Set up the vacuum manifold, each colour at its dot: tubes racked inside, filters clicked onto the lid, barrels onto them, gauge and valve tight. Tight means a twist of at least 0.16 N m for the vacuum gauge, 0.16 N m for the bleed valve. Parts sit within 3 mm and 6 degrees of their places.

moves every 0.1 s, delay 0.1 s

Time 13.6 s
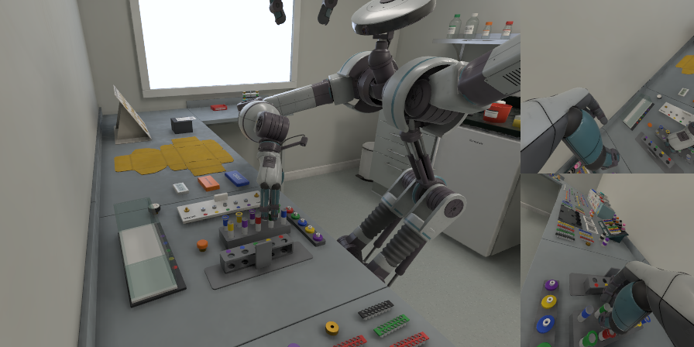C523 R508615446498600494482494402021t522537654i534578655m509578655e492574587 L520488403500600499599500517036t521481653i522403654m508446593e645481373

R500500500
hold
Rt500503500i500498500m500498500
Rt500506500i500495500m500495500
Rt500506500
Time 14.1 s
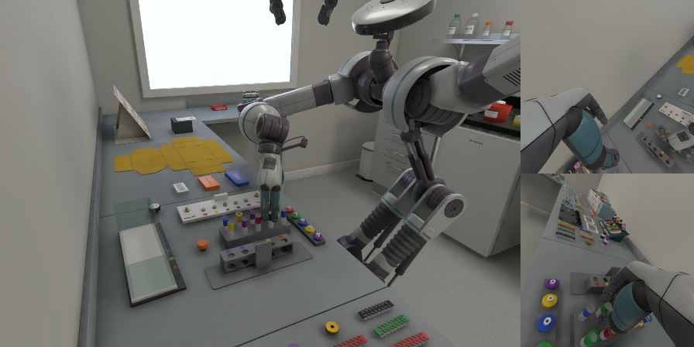C523 R508615446498600494482494402018t522539654i534577655m509577655e492575587 L520488403500600499599500517036t521481653i522403654m508446593e645481373

Rt500506500i500495500m500495500
Rt500506500i500495500m500495500
Rt500506500i500495500m500495500
Rt500502499i500499499m500499499
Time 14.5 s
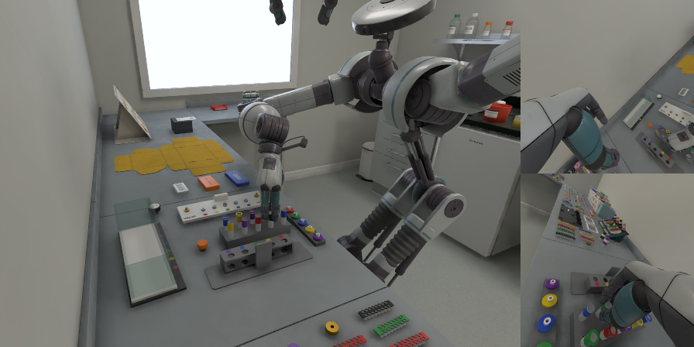C523 R508615446498600494482494402007t522544654i534572655m509572655e492575587 L520488403500600499599500517036t521481653i522403654m508446593e645481373

Rt500507497i499498498m500498498
Rt501511496i499496498m500496497
Rt501513496i499494499m500495498
R500498500i499494499
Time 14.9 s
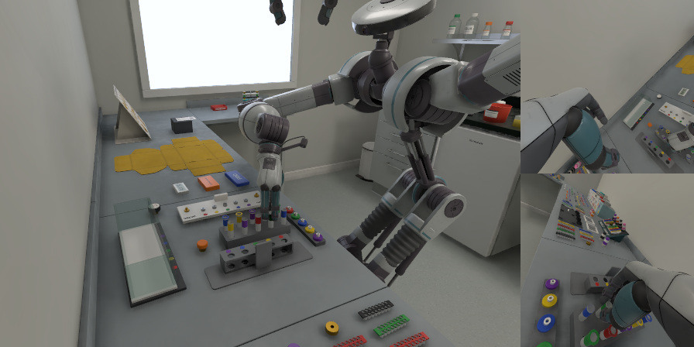C523 R508615446498600494482494402005t522546653i534572654m509572654e492575587 L520488403500600499599500517036t521481653i522403654m508446593e645481373

R500484500m500494498
R500469500t501510497i498494498
R500460498
R499461496500501499500e493475492
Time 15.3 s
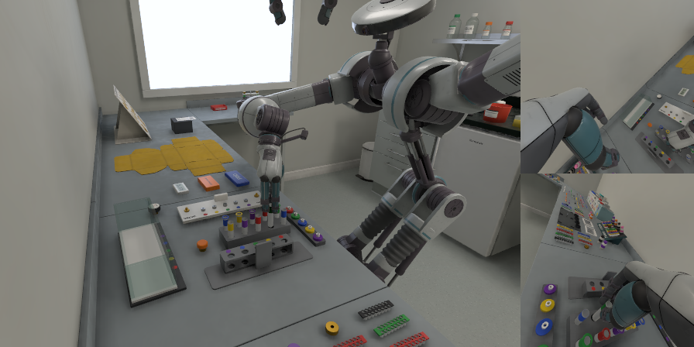C523 R508607446498600494482494402005t521547653i534571655m509571655e491572586 L520488403500600499599500517036t521481653i522403654m508446593e645481373

R497473491500507499500
R496489486500513500500
R496500481501517500500
R495503478501519500500
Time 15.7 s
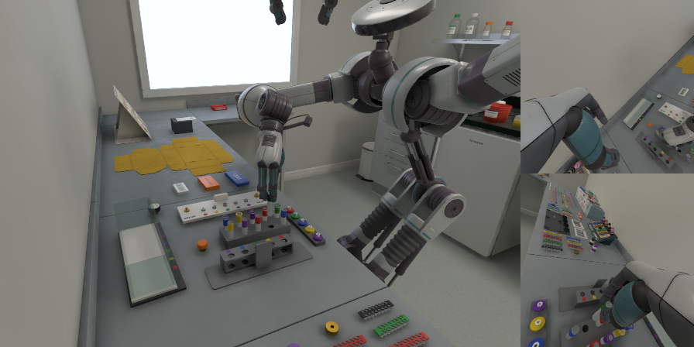C523 R507597442498600494470494405005t521546653i534571655m509571655e489565581 L520488403500600499599500517036t521481653i522403654m508446593e645481373

R495503476500519501500
R495503477500519501500
R495503477500519501500
R495504477500519501500e505500465
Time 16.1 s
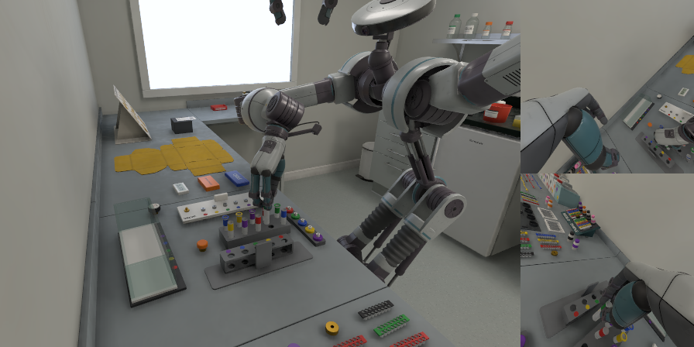C523 R505598432498600496445495417005t521546653i534571655m509571655e489566568 L520488403501600499599500517036t521481653i522403654m508446593e645481373

R495504477500519501500e506498465
R495503477500519501500e507498464
R495504477500520500500e506493464
R495505479500519500500e504479467
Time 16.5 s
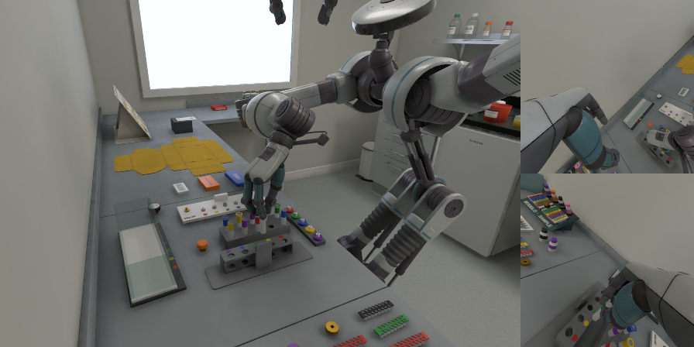C523 R503600423497600497424495435005t521546653i534571655m509571655e492565554 L520488403501600499599500517036t521481653i522403654m508446593e645481373

R496506484500514501500e502472476
R497508489500508501500e501475485
R499508495e500487493
hold
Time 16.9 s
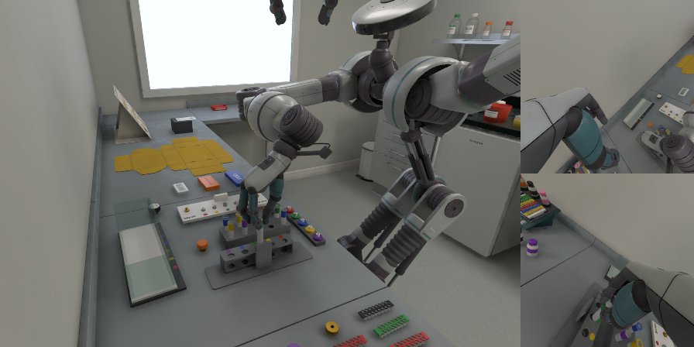C523 R501603417496600497414495450005t521546653i534571655m509571655e493556543 L520488403500600499599500517036t521481653i522403654m508446593e645481373

hold
hold
R498505500498500503500
R498511500496500505500
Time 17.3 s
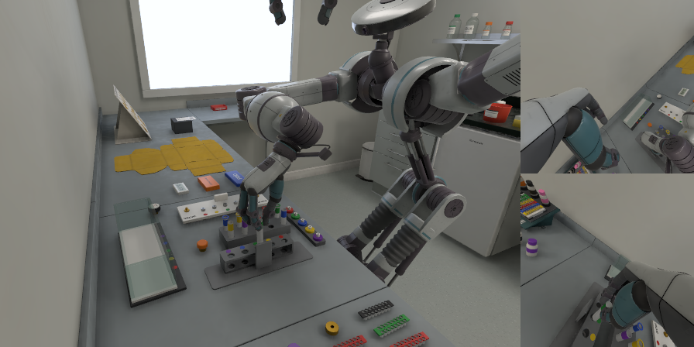C523 R501603416495600497414494450005t521546653i534571655m509571655e493555542 L520488403500600499599500517036t521481653i522403654m508446593e645481373

R499517500
R500519500
R499522500t502510496e501510501
R500522500e501509501
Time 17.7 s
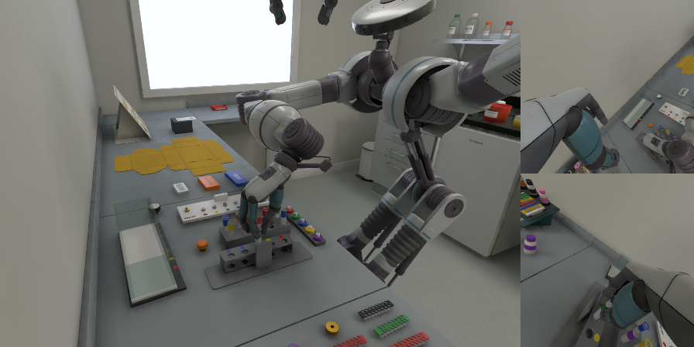C523 R500610416491599494414489450005t521546653i534571655m509571655e493559544 L520488403500600499599500517036t521481653i522403654m508446593e645481373

R500515500
hold
hold
hold
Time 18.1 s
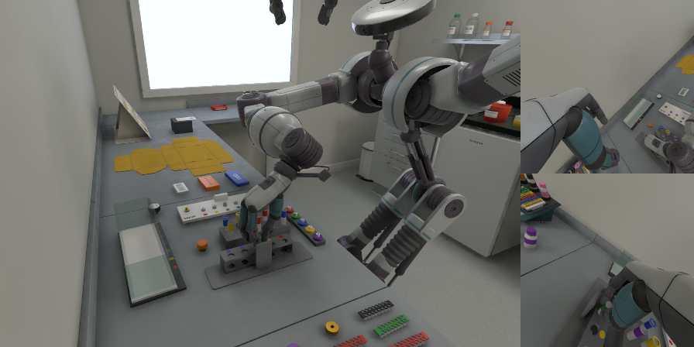C523 R500615416491599494414489450005t522546653i534571655m509571654e494562544 L520488403500600499599500517036t521481653i522403654m508446593e645481373

Rt501508498i499496498m499496498
R500500500t500503499i500499499m500499499
Rt500499500i500501500m500501500
hold
